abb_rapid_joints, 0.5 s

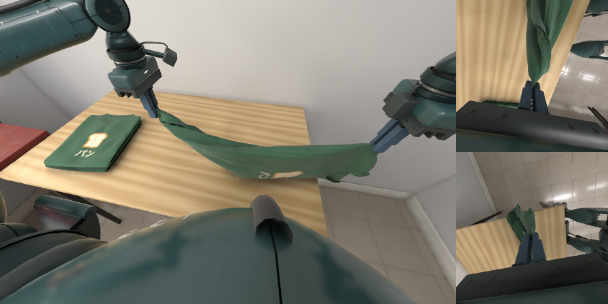R joints 93 60 -73 113 -81 107 -36, 402 -268 278, 0 1 -100, -100 -1 0, 6. L joints 107 64 -91 111 103 -101 -40, 408 286 279, -1 -1 -100, -100 -2 1, 4. Torso joints 405. Base. Head 12 50. Camera 106 14 528, 63 14 -77, 21 -98 0
T_ROB_R: MoveAbsJ [92.8,60.3,-72.7,113.3,-80.5,107.3,-36.1], vmax, fine, tool0;
T_ROB_R: g_MoveTo 5.5;
T_ROB_L: MoveAbsJ [107.1,63.5,-90.6,110.8,103.5,-100.6,-40.5], vmax, fine, tool0;
T_ROB_L: g_MoveTo 3.9;
Set_torso [404.9];
Set_base [0.0,0.0,0.0];
Set_head [12.0,50.0];

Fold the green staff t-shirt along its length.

T_ROB_R: MoveAbsJ [92.8,60.2,-72.7,113.3,-80.5,107.3,-36.0], vmax, fine, tool0;
T_ROB_R: g_MoveTo 6.7;
T_ROB_L: MoveAbsJ [107.1,63.6,-90.5,110.8,103.5,-100.6,-40.6], vmax, fine, tool0;
T_ROB_L: g_MoveTo 5.8;
Set_base [-29.3,57.1,0.0];
Set_head [11.9,49.8];
